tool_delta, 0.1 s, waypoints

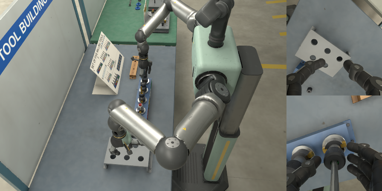R -48 1199 1242, 0 100 0, 36 0 93, 46, tips 0 -33 145, 23 31 147, 0 31 147, -23 31 146. L -144 1030 557, -1 100 0, -90 -1 -44, 32, tips 0 26 145, 23 -103 129, 0 -24 146, -23 -102 129. Base. Camera 1346, -4 75 66, 100 5 0

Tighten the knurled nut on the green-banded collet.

R500500500500500458500t500500500i500499500m500501500r500499500 L500500500500499500501t500500500i500500500m500500500r500500500 B500500500
